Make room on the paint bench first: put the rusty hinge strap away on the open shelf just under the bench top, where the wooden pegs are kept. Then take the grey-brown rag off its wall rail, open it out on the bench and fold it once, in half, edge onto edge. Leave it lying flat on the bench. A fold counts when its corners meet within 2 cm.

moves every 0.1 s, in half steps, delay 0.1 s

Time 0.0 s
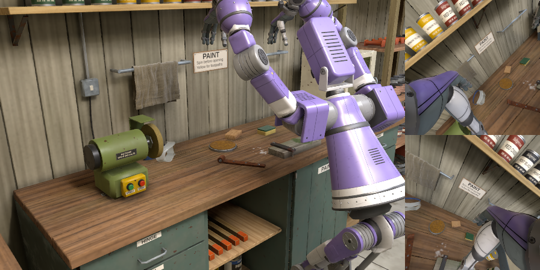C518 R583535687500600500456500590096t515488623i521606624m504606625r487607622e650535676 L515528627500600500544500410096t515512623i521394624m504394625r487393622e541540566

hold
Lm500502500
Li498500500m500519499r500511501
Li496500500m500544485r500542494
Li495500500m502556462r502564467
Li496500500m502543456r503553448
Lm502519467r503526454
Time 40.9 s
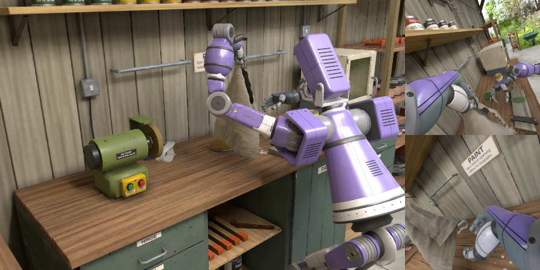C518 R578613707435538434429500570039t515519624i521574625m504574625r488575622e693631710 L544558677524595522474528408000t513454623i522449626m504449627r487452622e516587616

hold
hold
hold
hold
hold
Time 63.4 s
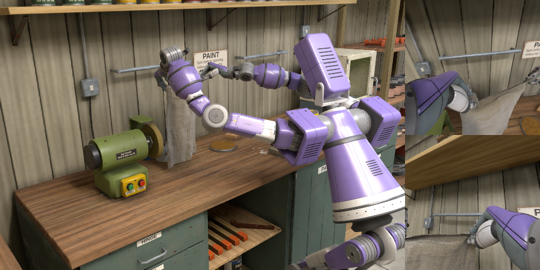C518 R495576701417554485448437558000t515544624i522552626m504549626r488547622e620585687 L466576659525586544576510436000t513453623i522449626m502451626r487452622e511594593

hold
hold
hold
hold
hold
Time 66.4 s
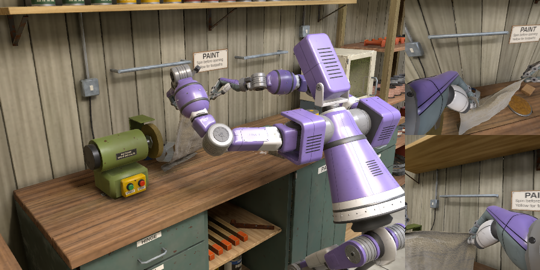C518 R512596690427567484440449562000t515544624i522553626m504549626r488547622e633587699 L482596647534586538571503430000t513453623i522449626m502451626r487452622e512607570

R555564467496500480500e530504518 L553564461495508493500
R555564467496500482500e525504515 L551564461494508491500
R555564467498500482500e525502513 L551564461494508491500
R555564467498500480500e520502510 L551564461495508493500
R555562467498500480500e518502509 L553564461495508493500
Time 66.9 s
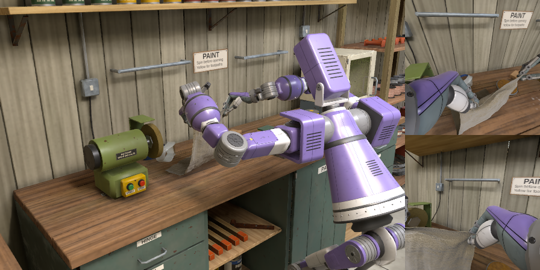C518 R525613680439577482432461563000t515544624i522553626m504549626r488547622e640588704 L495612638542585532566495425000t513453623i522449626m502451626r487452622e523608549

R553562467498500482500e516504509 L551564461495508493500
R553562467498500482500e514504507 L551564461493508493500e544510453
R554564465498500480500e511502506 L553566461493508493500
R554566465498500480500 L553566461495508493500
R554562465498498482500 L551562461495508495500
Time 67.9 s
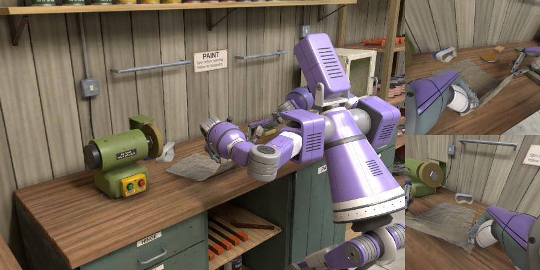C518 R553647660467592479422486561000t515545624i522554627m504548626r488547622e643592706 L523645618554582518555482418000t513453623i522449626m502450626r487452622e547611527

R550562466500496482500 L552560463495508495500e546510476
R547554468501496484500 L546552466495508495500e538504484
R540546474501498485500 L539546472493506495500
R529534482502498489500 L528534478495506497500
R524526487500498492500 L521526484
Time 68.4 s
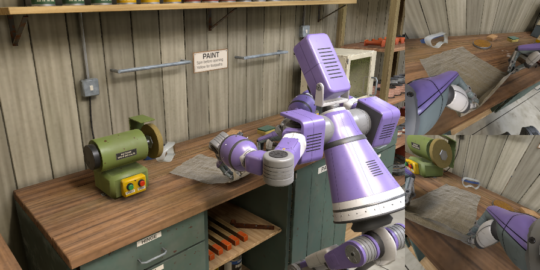C518 R565661652482596479419497558000t515545623i522554627m504548626r488547622e640595705 L535659610558580511549476416000t513453623i522449626m502450626r487452622e557614522

R513514495 L512514489498502498500
L505506495
R502500502
hold
hold
R486466511502498502500e505474495 L485470505500498502500
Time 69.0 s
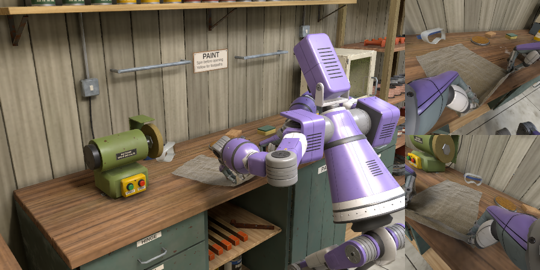C518 R567663651484596479418499557000t515545623i522554627m504548626r488547622e639597705 L537661609559580510548475416000t513453623i522449626m502450626r487452622e560613521

R469436518503496504500e511452492 L470440512503494504500
R458422525503494504500e513454491 L461428518503490505500
R454424527503494504500e511466494 L455430519503490505500
R449428531503494504500e507470493 L450436524503490504500
R443434534503492505500e502474491 L444442527505488503500
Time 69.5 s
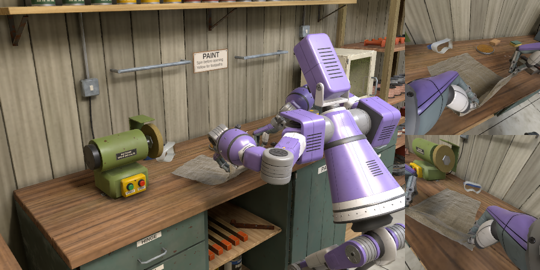C518 R559650655483596480416497554000t515545623i522554627m504548626r488547622e640589704 L529648612555582515554479418000t513453623i522449626m502450626r487452622e555612522

R438446535503492505500 L441450530505488505500
R434454538503492505500 L437456531504488507500
R429464543503492505500 L432468536504488507500
R425476545503492505500 L430480538505488505500
R422488548504492507500 L425490542505486505500e454500534
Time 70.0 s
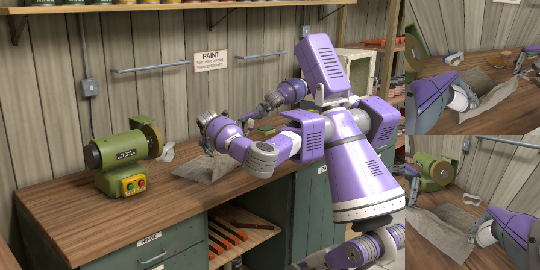C518 R542636663481596480412493548000t515545623i522554627m504548626r488547622e637586701 L513636621549584524563485424000t513453623i522449626m502450626r487452622e544609529

R424502548505492507500 L427502541504486507500e456500535
R424516548503492505500e457552490 L427514541504486507500e458504537
R427526545503492505500e457560488 L431526540504486507500e464500534
R431542544503492505500 L432538538504486507500
R437550541504492507500 L440548534504488507500
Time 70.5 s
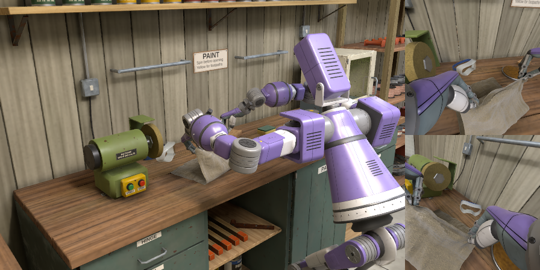C518 R522638674479596481409488540000t515545623i522554627m504548626r488547622e626596697 L494638632542585533572491431000t513453623i522449626m502451626r487452622e532609538

R442560536503494505500 L445556531504488507500
R447564533503494505500 L451560528502488508500
R455566529503494505500 L456562523501488506500
R464564525503496505500t506536478 L463558520503490505500
R473556520503496504500 L473552516503492504500
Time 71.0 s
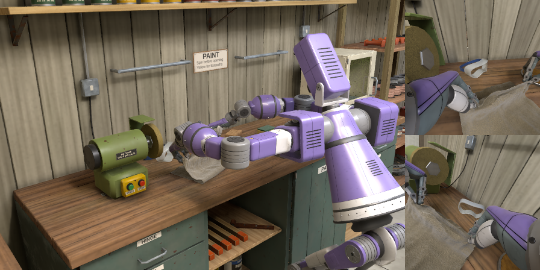C518 R507652683476595481407483534000t515545623i522554627m504549626r488547622e616610690 L479652640533586538579497438000t513453623i522449626m502451626r487452622e526609545

R479548516 L480544512501494504500
R484538513500498502500 L485534509501494504500
R490530510 L489526506
R495518507 L495516503
R499508504502500500500
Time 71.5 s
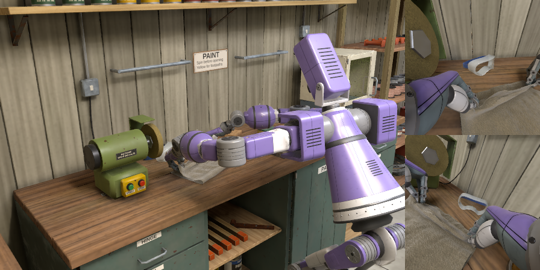C518 R501663686474595480407481531000t515546623i522554627m504549626r488547622e611619683 L474662643529586541582500442000t513453623i522449626m502451626r487452622e523610549

L502502498
R502502502
L500502500
R506504501 L498502502
R508506498t506536479 L495504503t507466479i496526487
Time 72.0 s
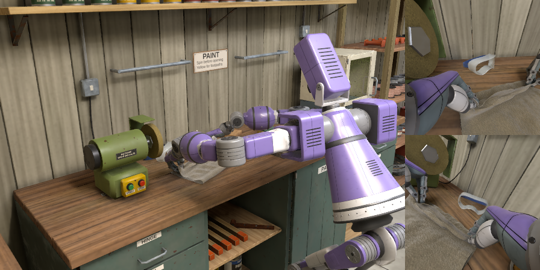C518 R500664686474595481407481531000t515546623i522554627m504549626r488547622e610620683 L473663643528587541582501442000t513453623i522449626m502451626r487452622e523610549

Rt504526486i497479490m501492495r500502500 L495504503t506475486i497519491m502509494r500498500
R500504502t502510496i498489496m501498498r500504500 L495502503t503491496i498509496m502504497r500497500
R497502507t500492501i499505500m500508500r500506499 L496500503t502509501i499495499m502493499r500489501
R497502507t500495501i498498499m500504500r500504500 L496500503t503506501i499500499m502497499r500496500
R497502505t500489501i499503498m500510500r500508500 L495500503t503513502i499494499m501492499r500493500
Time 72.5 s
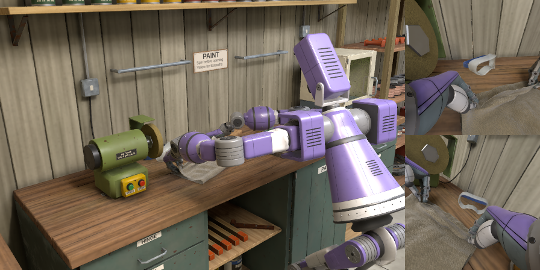C518 R501665686474595481407481531000t515546623i522555627m504549625r488550622e610620683 L472663644528586541582501443000t513453623i522448626m502450626r487451622e522610550

R496502503t499494501i499499498m500503500r500504500 L497500505t504514503i499496499m501496499r500498499
R496502503t500492500i500507499m500507500r500508500 L497500505t503515502i499491499m501491500r500492499
R499500504t500498500i500503500m500501500r500503500e495492497 L497500505t500504500i500496500m500497500r500497500
Rt500494500i500508501m500507500r500508500e500494500 L495500505t499505500i500493501m500494501r500492500
Rt500498500i500502500m500502500r500503500 L495500505t499500499i500497501m500497500r500496500
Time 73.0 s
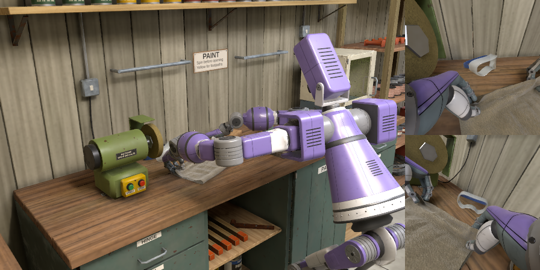C518 R500665688474595481407481531011t515534624i521559625m504560625r488560621e609620681 L471663645529587541582500443016t516470625i521439624m504439625r487440621e521611552

R500502500t500493500i500507500m500507500r500507500 L495500505t499507500i500492501m500492501r500491500
Rt500498500i500501500m500501500r500501500 L495500503t499501500i500498500m500498500r500498500
R498500502t500493500i500507500m500506500r500506500 L496500503t500506500i500494500m500494500r500494500
R498498502500500502500t500498500i500502500m500502500r500502500 L496498503t500501500i500499500m500499500r500499500
R501488504t500493500i500507500m500507500r500507500 L492488500t500507500i500493500m500493500r500493500
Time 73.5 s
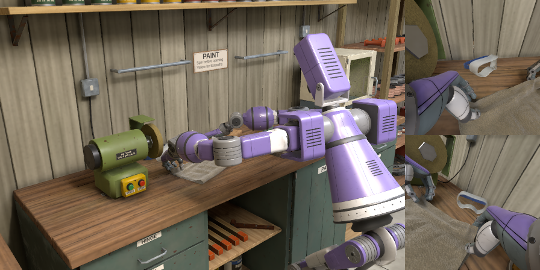C518 R500665688474595481407481531021t515529624i521565625m504565625r488565621e609620681 L469663646528587541582500443025t515473625i521433625m504433626r487433622e520611553

R504474509t500491500i500509500m500509500r500509500 L487478495t500508500i500493500m500493500r500493500
R506462509 L485468489t500507500r500493500
R510456508 L489464484
R519444502 L494448479
R528430496 L502434471
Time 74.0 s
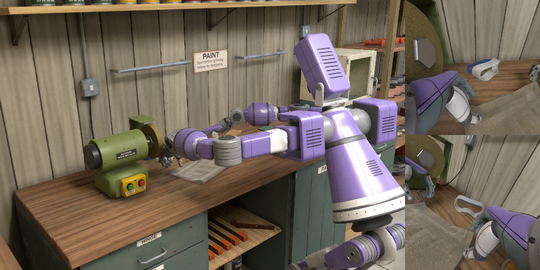C518 R501658690473595481407480531043t515518625i521576625m504576625r488576622e611616684 L467657644529586541582500443043t515482624i521424625m504424625r487424622e520611553

R537418493 L504420460e519500472
R538418488 L503414453e516502476
R536416487 L498412449
R532420487 L495420446
R520448490e519466513 L490446451
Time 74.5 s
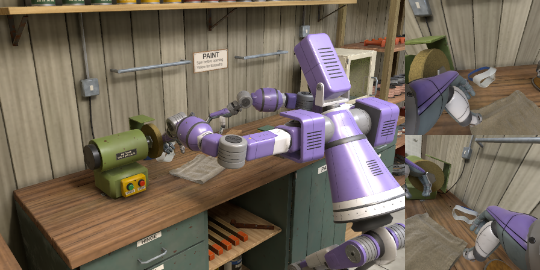C518 R510638689473594482407480531044t515517624i521576625m504576625r488577622e620604694 L471638638528588539580501441043t515482624i521424625m504424625r487423622e524610548

R504482491
hold
L477500478
R495502497 L477498478507492493500
hold
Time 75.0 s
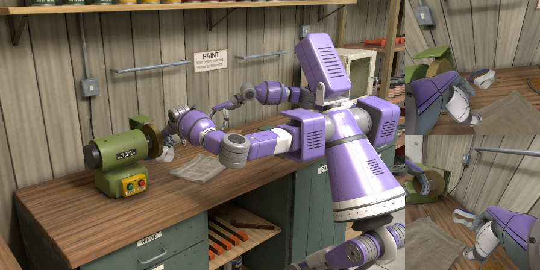C518 R513631688473595481407480531044t515517624i521576625m504576625r488577622e623600695 L472632635527589538580501440043t515482624i521424625m504424625r487423622e525609546

hold
L498500492
L521498504e510504488
L544494506e516504480
L562488504e523502473
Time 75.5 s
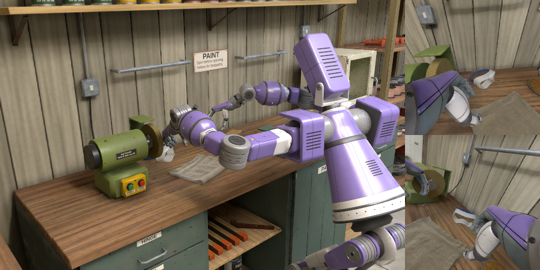C518 R512631687474595481407480531044t515517624i521576625m504576625r488577622e623600695 L475632635528588539582500442043t515482624i521424625m504424625r487423622e526609545

L570484494e530500466
L566484483e532502465
L542490486
L515498495
hold
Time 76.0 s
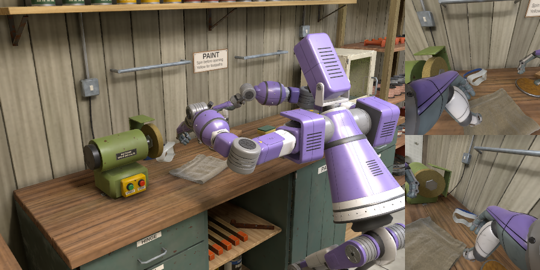C518 R513631687473595481407480531044t515517624i521576625m504576625r488577622e623600695 L489628633528587541582501443043t515482624i521424625m504424625r487423622e532609538

hold
L489480486496504513500
L478458474495508527500
L471448469495510536500
L469450469493510536500
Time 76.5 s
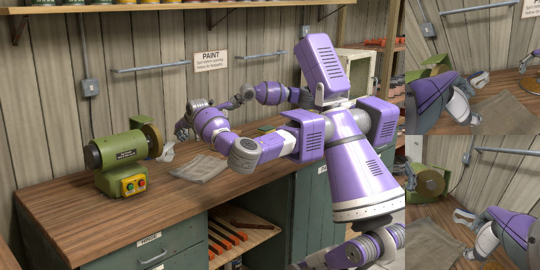C518 R513631688473595481407480531044t515517624i521576625m504576625r488577622e623600695 L486623630519591538579509440043t515482624i521424625m504424625r487423622e533609537

L467450470493508534500
L464452471494508534500
L456458476495508536500
L447466482495506536500
L433478489497504535500e486510513
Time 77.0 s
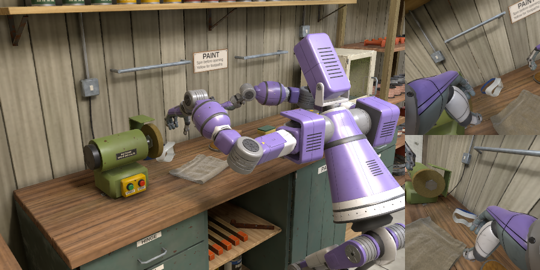C518 R513631687473595481407480531044t515517624i521576625m504576625r488577622e623600695 L475611622491594532568529433043t515482624i521424625m504424625r487423622e533609537

L422488495500504533500e485508515
L433504503501502524500e485504515
L457516509500500512500
L476522513501500506500
L486528513
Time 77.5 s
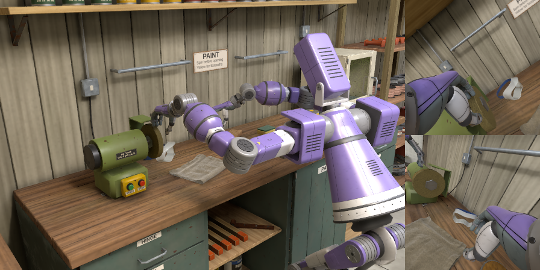C518 R513631687473595481407480531044t515517624i521576625m504576625r488577622e623600695 L459610622473591532559542431043t515482624i521424625m504424625r487423622e530610540

L495522505502500502500
L505518495505498503500
L512522487507500507500m500497501
L515528483510500508500
L516534480510500508500m500496502
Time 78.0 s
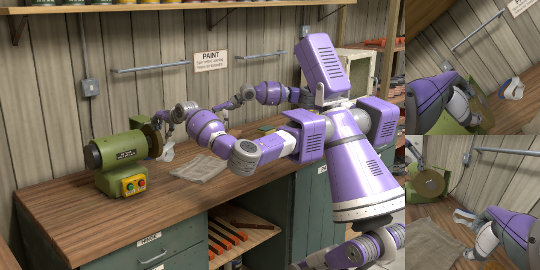C518 R513631687473595481407480531044t515517624i521576625m504576625r488577622e623600695 L459615622468588536557548433042t515482624i521424625m504426624r487423622e533611537

L516538480512500508500m500496502
L515542483512500508500m500495502
L514542487512500508500
L510546490512500510500
Re500500502 L507546493512500510500m499495501e527534484
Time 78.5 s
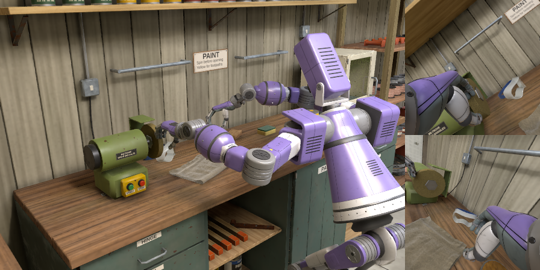C518 R513631687473595481407480531044t515517624i521576625m504576625r488577622e623600695 L463624617460580545552560439043t515483624i521424625m504425625r487423622e543616529

L505546495512502510500
L502546500512502510500
L498544502512500508500
L497542505512500508500m500495501
L493538507509500506500
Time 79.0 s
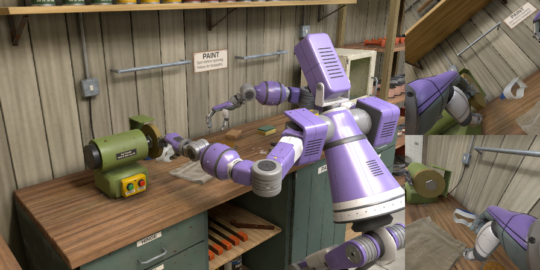C518 R513631687473595481407480531044t515517624i521576625m504576625r488577622e623600695 L464635616453570554545572447043t515483624i521424625m504425625r487423622e549624526

L492532510507500505500m500494501
L494526509505502503500
L494518509504502501500m499491502
L493510507m499490502
R500500500 L495504505
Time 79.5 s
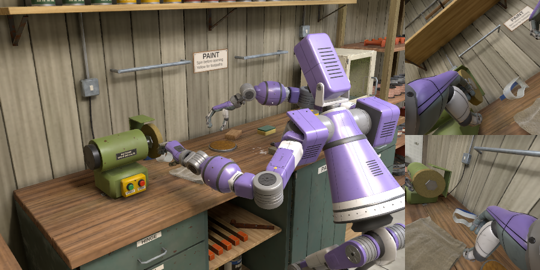C518 R513631687473595482407480531044t515517624i521576625m504576625r488577622e623600695 L463641617450564558542577452042t515483624i521424625m504428625r487423622e551635528

R507498496 L502506498m500488501
R517494493 L508508490m500488501
R528488486 L520510478498500498500m500490501
R537484480 L534506467495502497500
R539484480 L551494469493504487500m500505499
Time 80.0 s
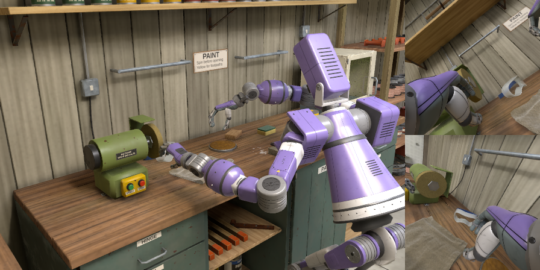C518 R517629685473595481407480531044t515517624i521576625m504576625r488577622e626599698 L465643614450565558542576451047t515483624i521424625m504416626r487423622e554639528

R535486483e529478515 L560476484490508480500m500507499
R528488486 L562466504487510474500m500507499
R520494490 L554464516487510476500
R509496494 L534478516491506484500
Lm500501500
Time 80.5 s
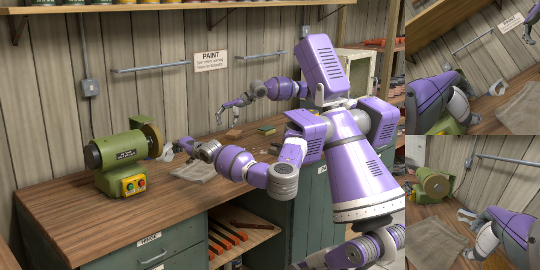C518 R525626681473595482407480531044t515517624i521576625m504576625r488577622e633594701 L481637613466577554551563441044t515483624i521424625m504423625r487423622e561624521

L502500500
hold
L500498500
hold
hold
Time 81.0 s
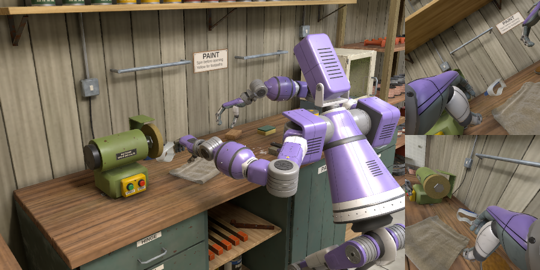C518 R525626681473595481407480531044t515517624i521576625m504576625r488577622e633594701 L481636613468578553552561440044t515483624i521424625m504424625r487423622e561622521

hold
R502500500
hold
hold
hold
hold
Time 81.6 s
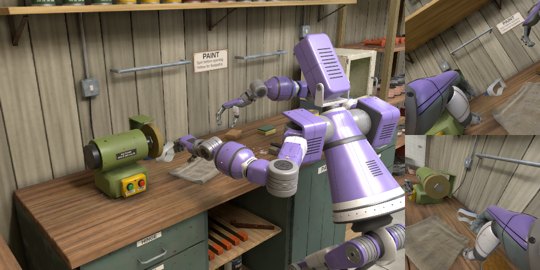C518 R525626681473595481407480531044t515517624i521576625m504576625r488577622e633594702 L481636613468578553552562440044t515483624i521424625m504424625r487423622e561622521

hold
hold
hold
hold
hold
